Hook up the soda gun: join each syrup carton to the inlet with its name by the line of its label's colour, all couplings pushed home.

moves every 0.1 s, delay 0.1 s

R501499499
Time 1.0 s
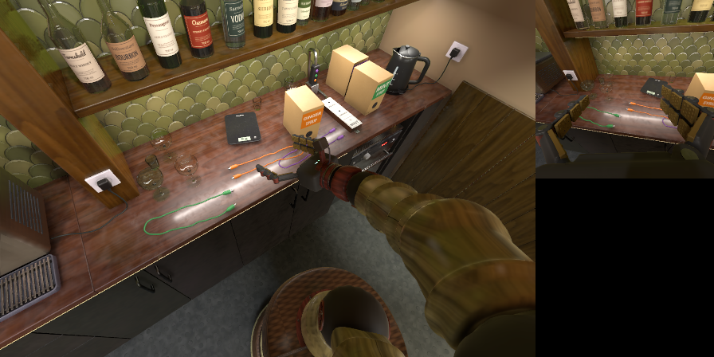C556 R506634361434535567572503569132e537540239

B502498500
B505492500
B511484500
B517476500
R505499503 B523468499
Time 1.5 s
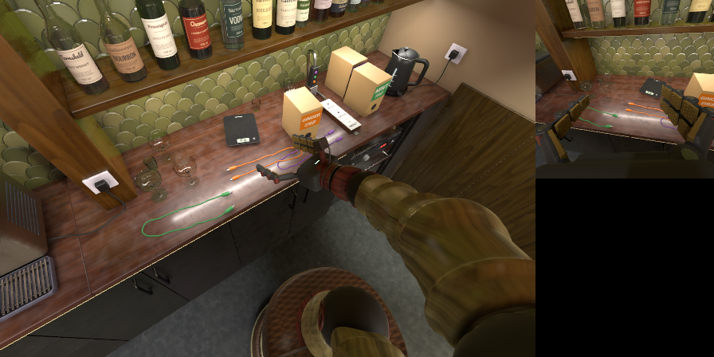C556 R507633362435535567572503569132e538540240

B528460499
B533454499
B537449499
B540445499
B542442499
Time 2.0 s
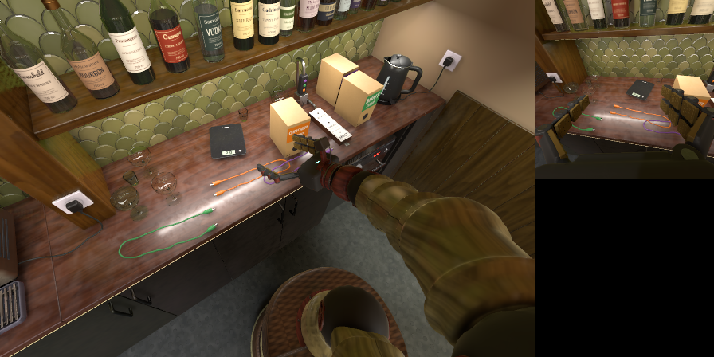C556 R507633362434536567572503569132e536540237

B543440499
B543439499
B543439499
B542441499
B540444499
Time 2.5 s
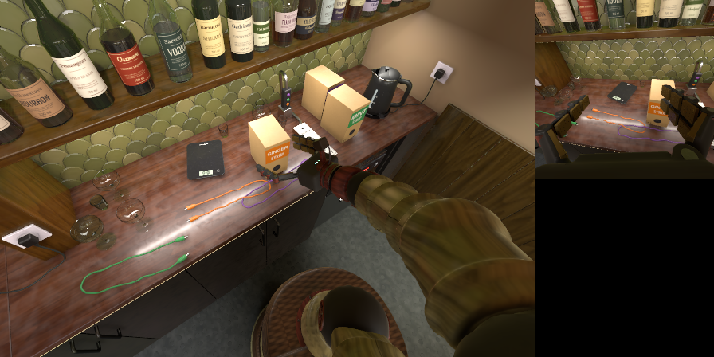C556 R506634361434536567572503569132e535540236

B537448500
B533453500
B529459499
B524466499
B519474499
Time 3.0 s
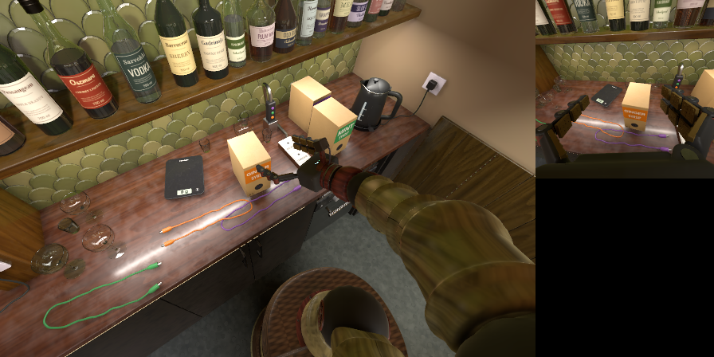C556 R506634361434536566572503569132e535540236

B513482500
B507490500
hold
hold
hold
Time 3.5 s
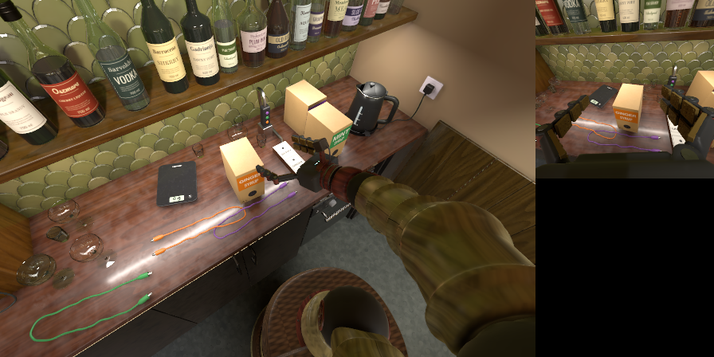C556 R506634360434536566572503569132e537540237

hold
hold
hold
hold
hold
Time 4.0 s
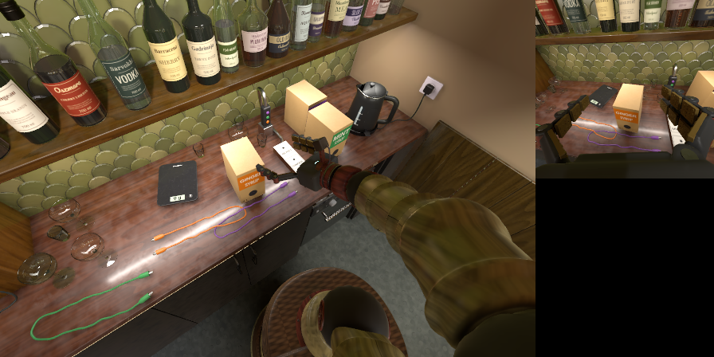C556 R506634361434536567572503569132e537540239

hold
hold
R502499504500499499460
R503499510499497498460
R504500518498495497460
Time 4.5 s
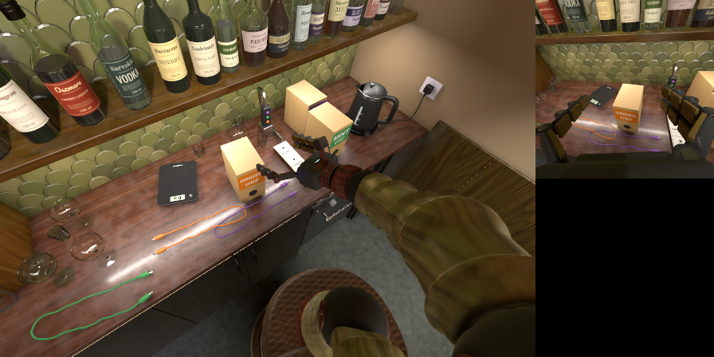C556 R506634363434536566571502570132e538540240

R505502526497492495500
R507507534495489492460
R509512538494486489460
R512519536495483484460
R513525530498482481460
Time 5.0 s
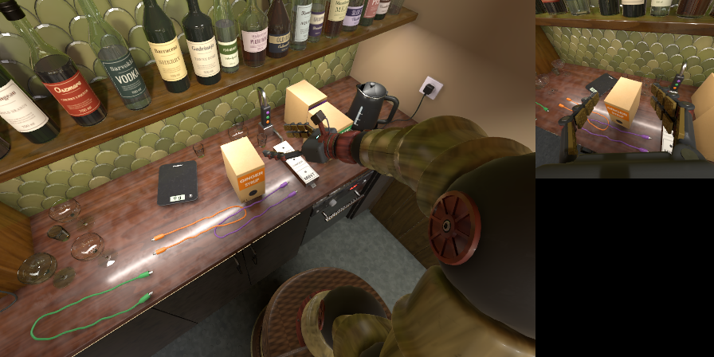C556 R509638377429550550557500582098e542537262

R513533520500481478460
R511541510501481476460
R511546502501481475460
R511548497501482475467
R512548493501481475500
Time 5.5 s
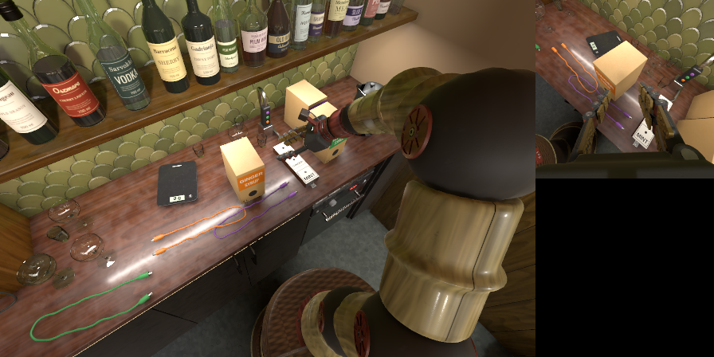C556 R515658385442577527523484596052e545539284

R512546492502481475500
R512544491502481474500
R512541491501481474500
R511537491500481474500
R511533492500481475500
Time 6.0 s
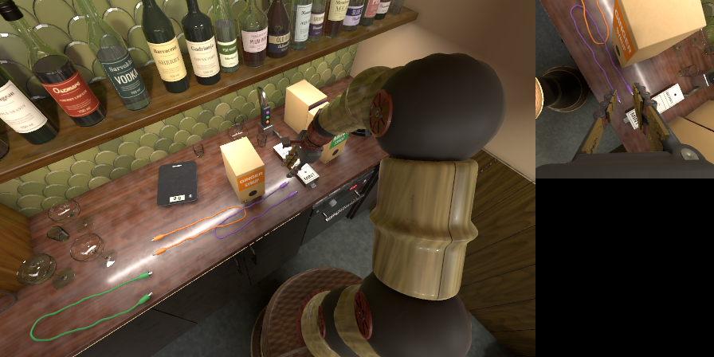C556 R522681382474596514483481597033e541542296

R510530493500481475500
R509528493500481476500
R506524494501484479500
R505519495501487483500
R503512496500491489500
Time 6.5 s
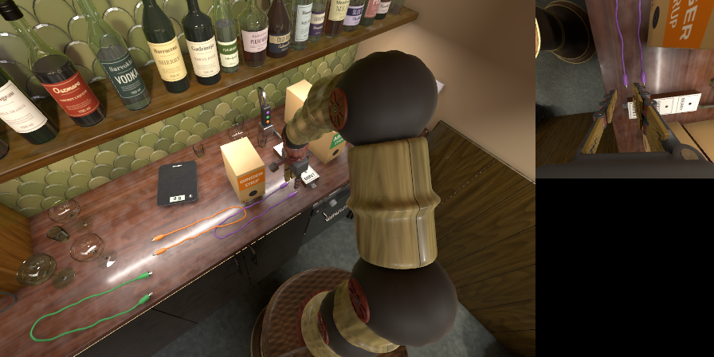C556 R526695379510599511449495586033e533547305

R502506498500494493500
R502502499
hold
R502498499500500500500
R501498499
hold
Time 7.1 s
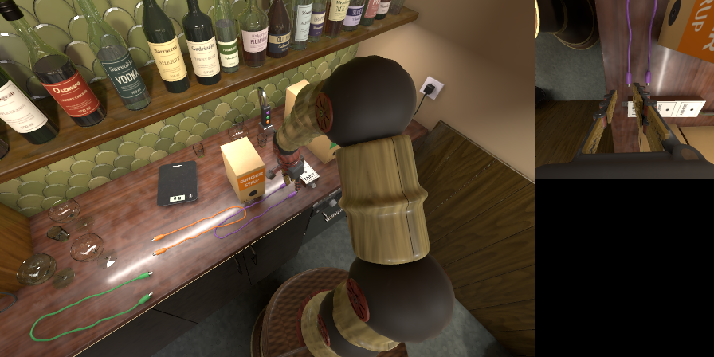C556 R527698379518598512442500582033e529549307

hold
hold
R502498498
hold
R502498498
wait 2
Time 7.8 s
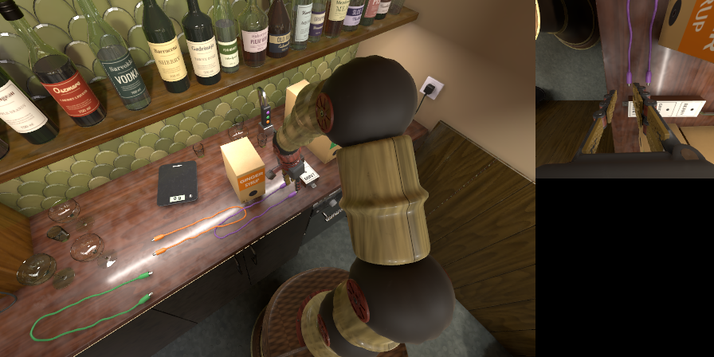C556 R527698379518598512442500582033e530549307

hold
R501503500
R500509501
R500519503500501500500
R499527505501502500500
R499533504500502499500
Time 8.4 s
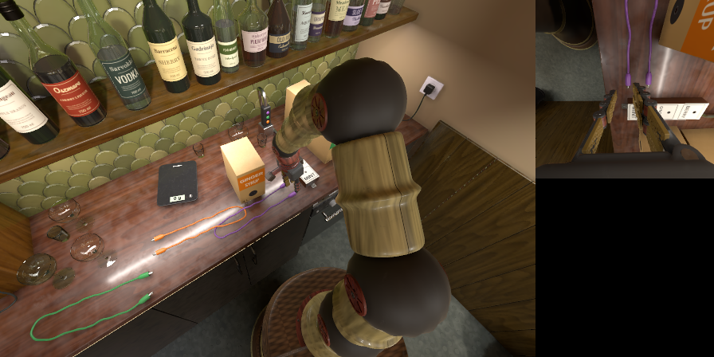C556 R526703380518598512443500582033e529551310

R499533505
R500531503501501500500
R500527501
R501521499
R501516499
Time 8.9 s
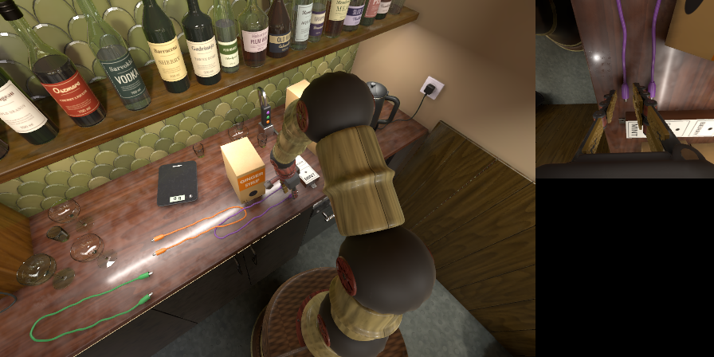C556 R526720382519597512445500584033e526562320

R501512499
R501508499
R501504499
R501504498500501500467
hold
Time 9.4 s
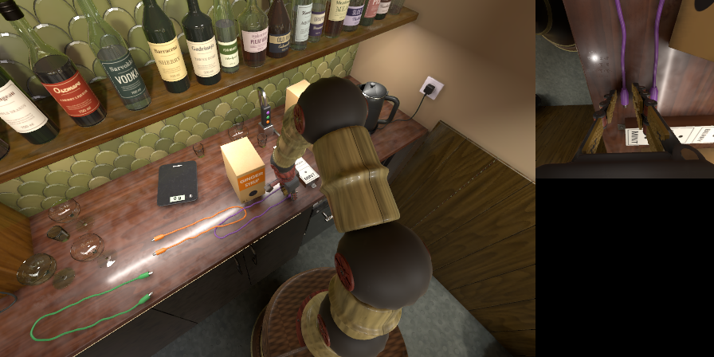C556 R525724383518597513445499583032e525566324

R502503498499500499500
R502503497
hold
hold
hold
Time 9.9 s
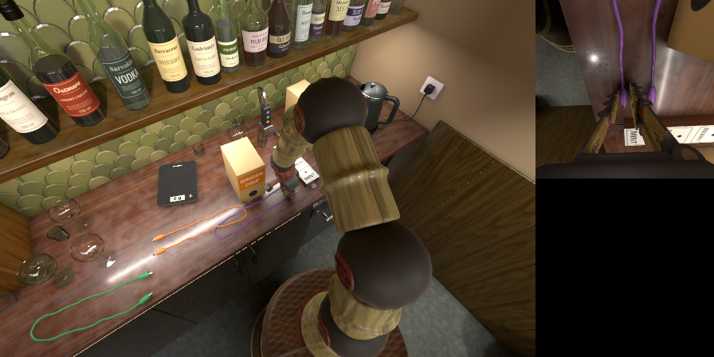C556 R525724383518597514445498584018e525566323

hold
hold
hold
hold
hold
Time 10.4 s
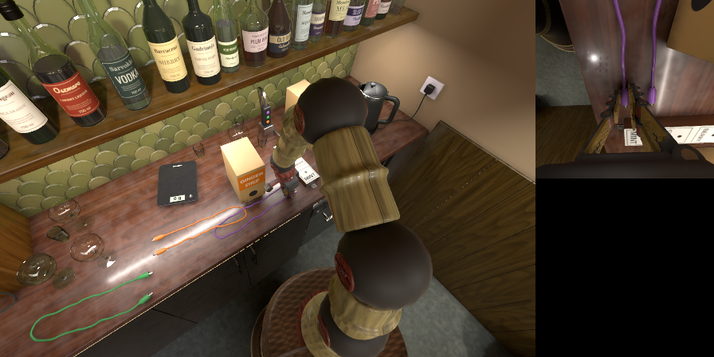C556 R525724383518597514445498584015e525566323

hold
hold
R503498496
R503491496
R502478498499501501500
R499465499500502503500
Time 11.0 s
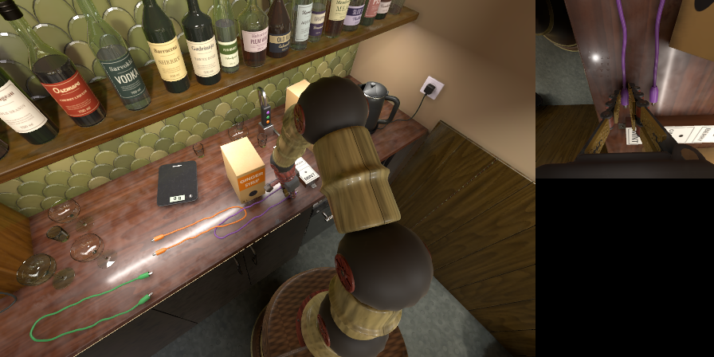C556 R526722382519597513445500583014e525565322

R497454497500503506500
R494446495500504508500
R489442493500505510500
R484442491500505510500
R479444489500505510500
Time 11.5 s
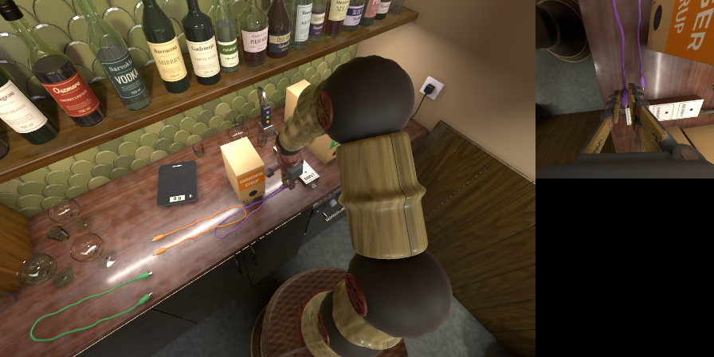C556 R522698380507599513451492587014e530550309

R476445487499504510500
R473447484499504510500
R471448483499504510500
R469450483499504509500
R467451483499503509500
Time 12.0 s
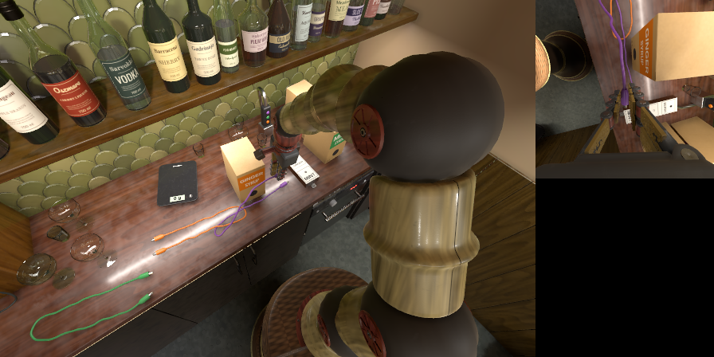C556 R509672373493599513459485590014e534538288

R465451483500502509500
R465452482500502508500
R465453482500502508500
R464454482499502508500
R463454482499502508500
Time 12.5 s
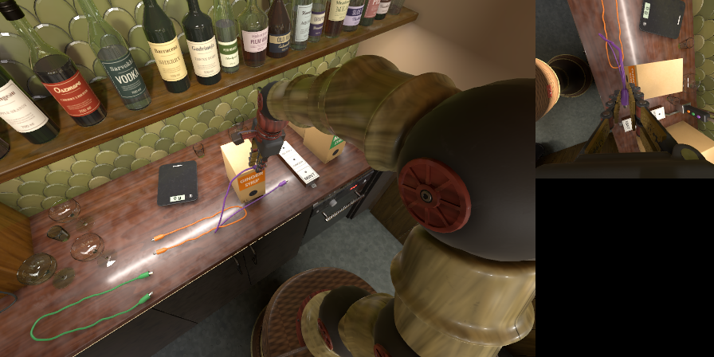C556 R492649365481597515465479592014e537532271

R463454482500502508500
R463455481500502508500
R463454480499501508500
R462455480498501508500
R462455480498501508500
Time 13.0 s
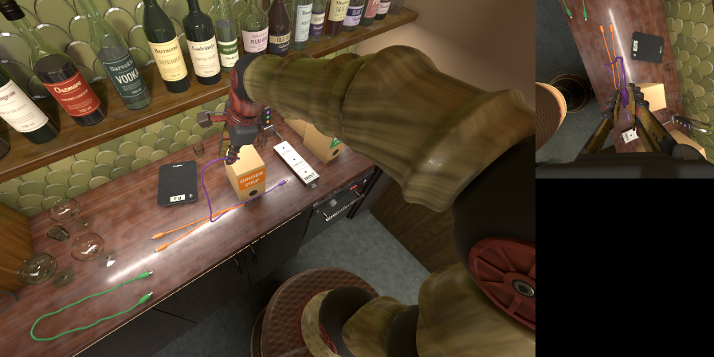C556 R473627356470594515471476593014e541530260

R462456479498501508500
R462455479499501508500
R462456479498502508500
R462456478498502508500
R462456478497502508500
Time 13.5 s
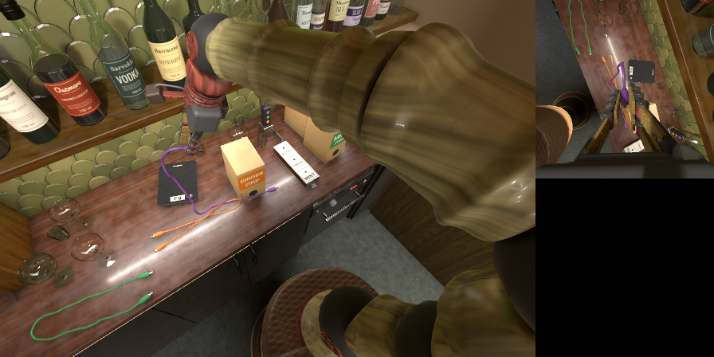C556 R454606346459590514477475594014e544529255

R462455479497502508500
R463455480497502509500
R463455480497502510500
R464456480496502510500
R465455482496503510500
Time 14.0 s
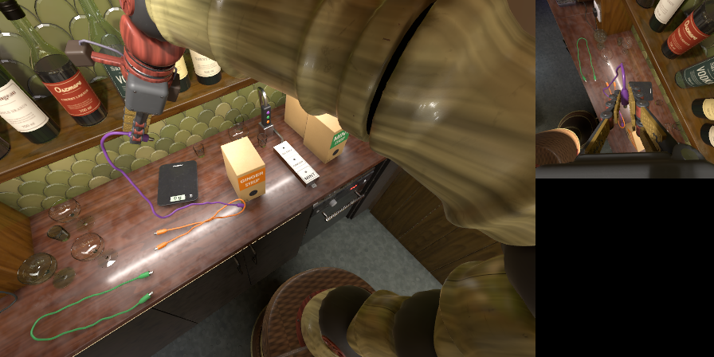C556 R435585337448584513484476596014e545528255

R467455483496504511500
R472457485496504512500
R484464487495504512500
R497474491495503510500
R513488496496503508500
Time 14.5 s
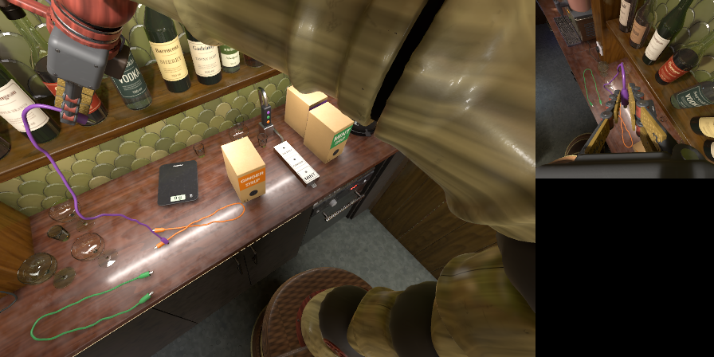C556 R421566329435575511494481598014e545527256

R526499500497503505500
R538511503498503503500
R546518506498502501500
R550524509499503500500
R551526511499504500500
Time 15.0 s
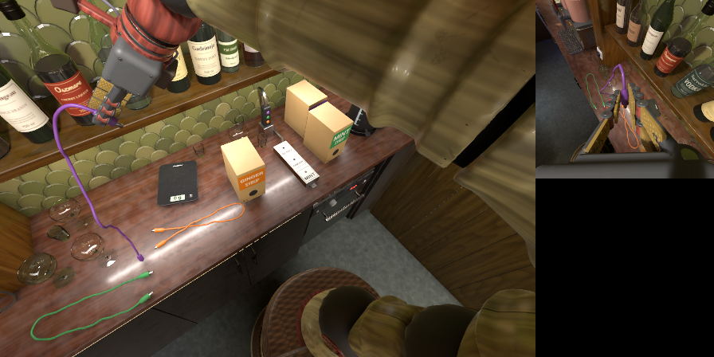C556 R436570331430570510500486599014e552528247

R551529513499504499500
R551529515499505499500
R550530518499505500500
R550530519500506500500
R549531520500507500500
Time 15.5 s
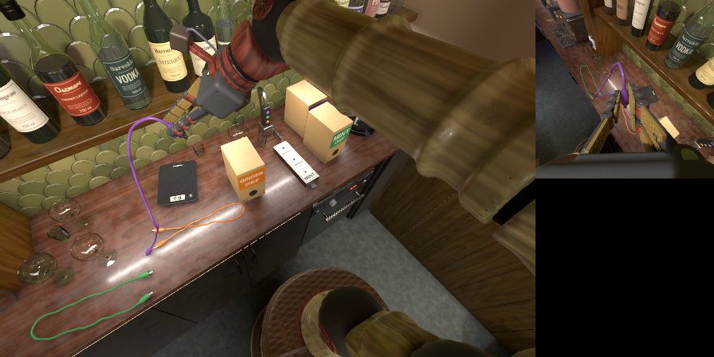C556 R460585338429569514507488599014e553531236

R548532521499507500500
R547532522499507501500
R547532523500508502500
R546533524500508503500
R545533524500508503500
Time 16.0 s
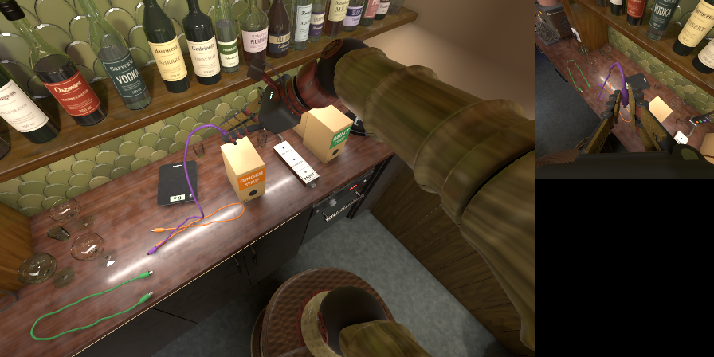C556 R483601349429567522520489597014e545533233

R543534526500507503500
R542535528500507504500
R540536529501507504500
R539537530501507505500
R536537531502507505500
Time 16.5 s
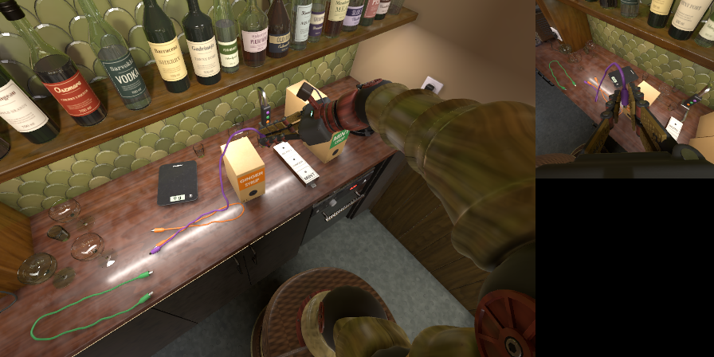C556 R502619362427561530531490594014e540532247

R534538532502507505500
R531538534502507505500
R529539536502507505500
R525540538502507505500
R522540539502507505500
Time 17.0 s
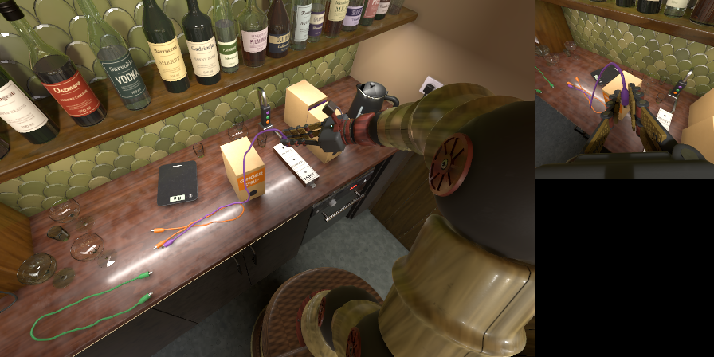C556 R518638379425553540542492590014e545536271

R517539540503507505500
R514539541503508504500
R510539543503508504500
R507538544503508504500
R503537545503509505500
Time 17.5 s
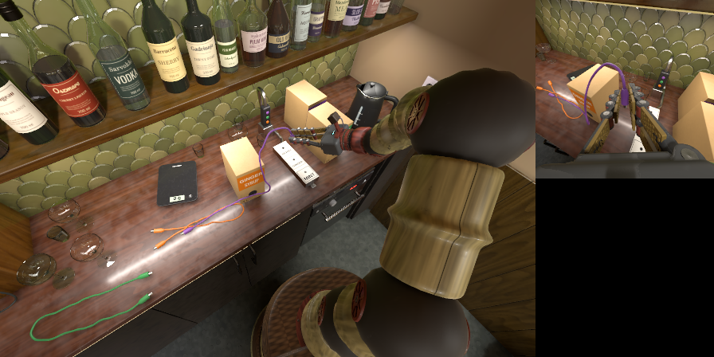C556 R525657400426545550553492585014e554547297

R500536546503509505500
R497537546503509505500
R496537545503509505500
R494538544503510505500
R493539542503511505500
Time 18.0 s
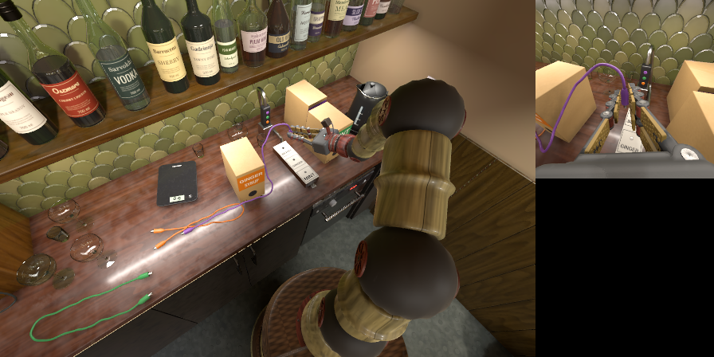C556 R526676423430535562565494576014e558565320

R492541539504512506500
R492542534504511507500
R493540524504510507500
R495535515503509506500
R497526505502507504500
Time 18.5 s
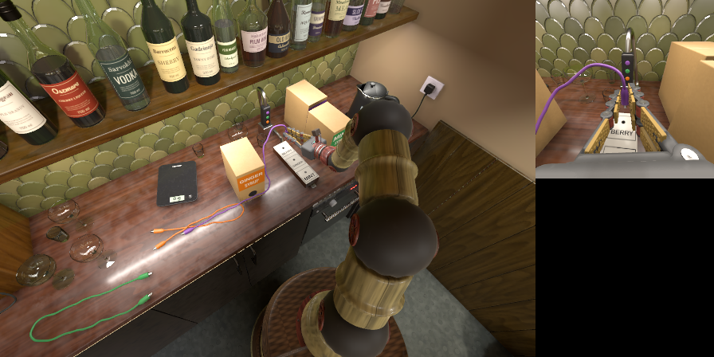C556 R524696440439524575577498563014e556587336

R497516500501504502500
R497506498501502501500
R497501499
hold
hold
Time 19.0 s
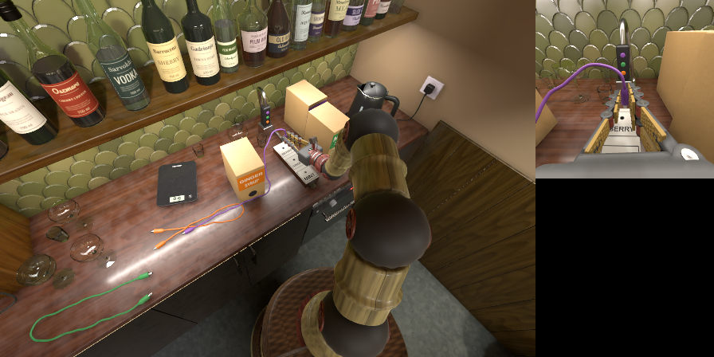C556 R523702442443521579581499559014e555595340

hold
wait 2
R498498498
hold
R498498499
hold
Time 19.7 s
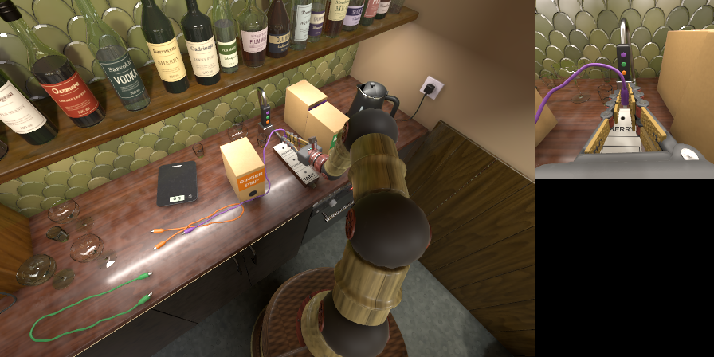C556 R523702442443521579581499559014e554595340

hold
hold
R499502497
R498506496500500501500
R497511495
R497513496501500501500
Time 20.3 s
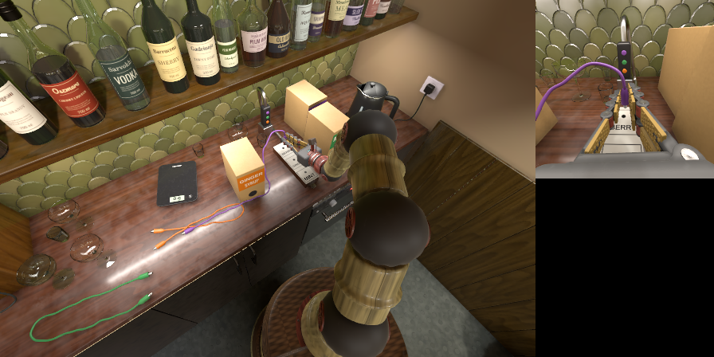C556 R522704441442521579581500559014e554597341

R498513496
R498512496
R499509498
R499508499
R499507499
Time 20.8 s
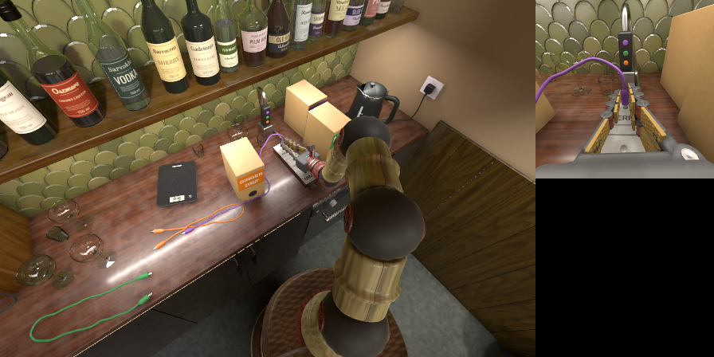C556 R521711440442520579581500559014e555603343

R499507498499501499500
R499510498498501499500
R499511498498500499500
R499513498497500499500
R499516498497500498500
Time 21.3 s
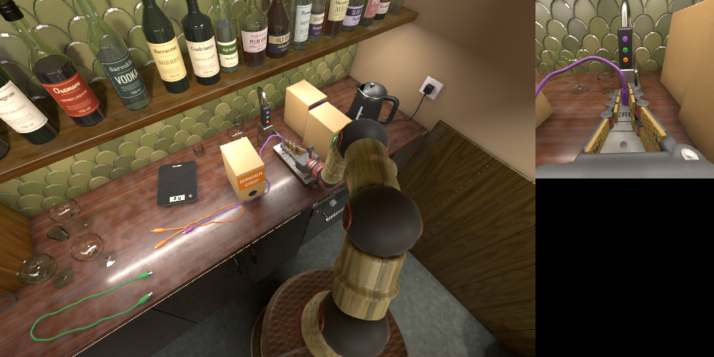C556 R521714442442519579581500559014e555606345

R499515498
R499517498496500498500
hold
hold
R499515498
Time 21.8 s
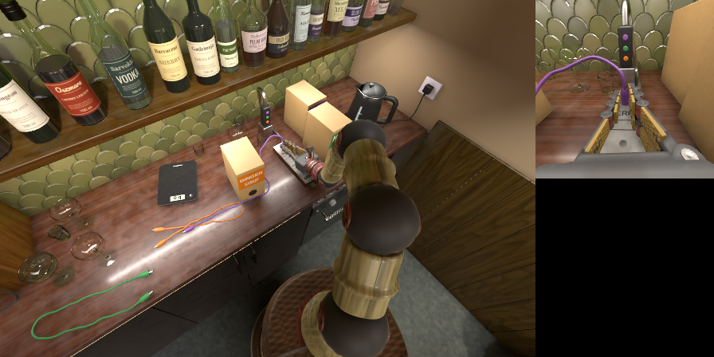C556 R521714444442519579581500559014e554607348

R499513498497501498500
R499510498497501499500
R499507498498501499500
R499504498
R499500498499501500500
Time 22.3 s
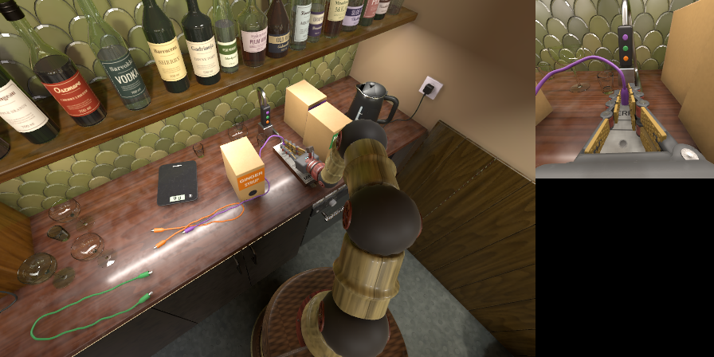C556 R521714442442519579581499559014e554607346

R500498498
R500497498
R500496498500500500500
hold
hold
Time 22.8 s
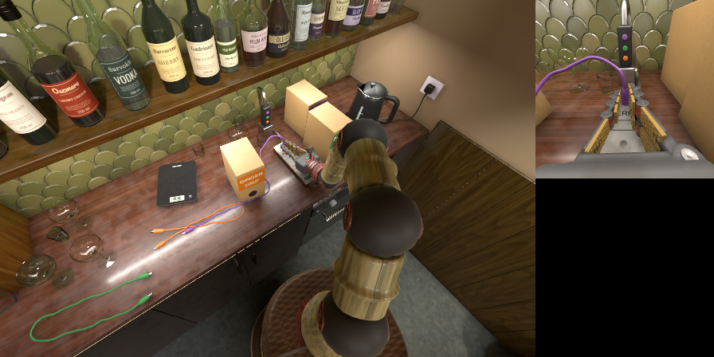C556 R522714440442520579581500559014e555605344

R500496498501500500519
hold
hold
hold
hold
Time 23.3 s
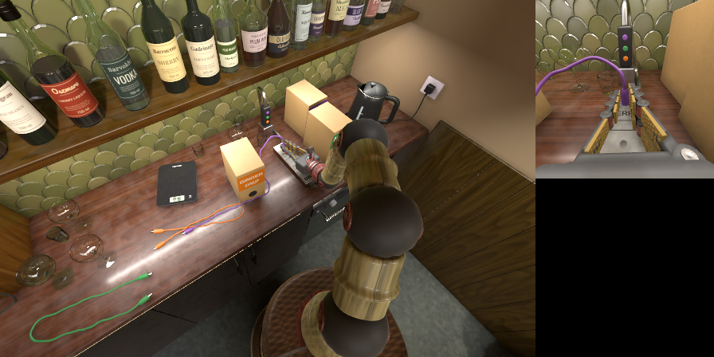C556 R522714440442519579581499559018e555605343

hold
hold
hold
hold
R501498495
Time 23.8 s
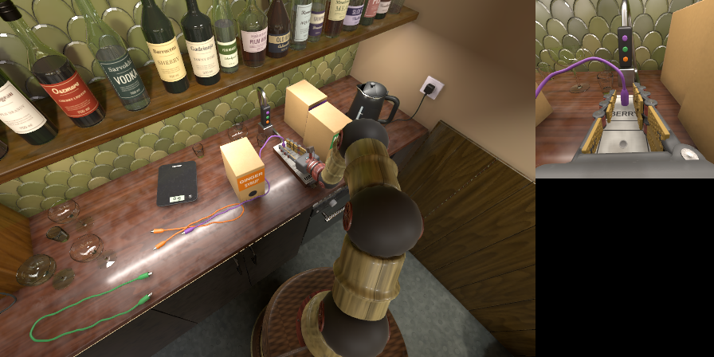C556 R522714440442519579581500559034e555605343

R505497491500500500540
R509495485499500500540e506496493
R513492480498500499540e509491488
R515487474496500497540
R517480471495500495540
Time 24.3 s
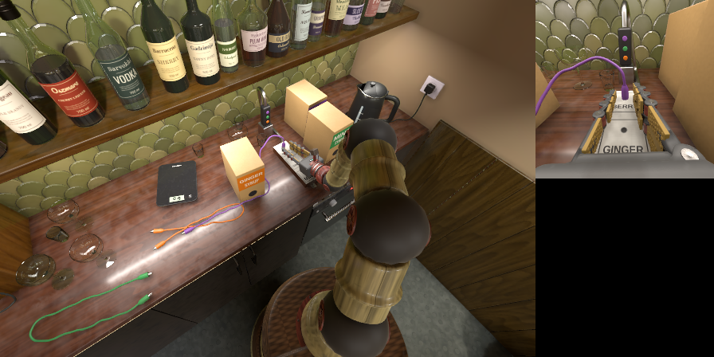C556 R526712434443521579581500559034e557602340

R519471469493499494540
R520464467492499493540
R522457468491500493540
R522456469492500493540
R523455471493500493540
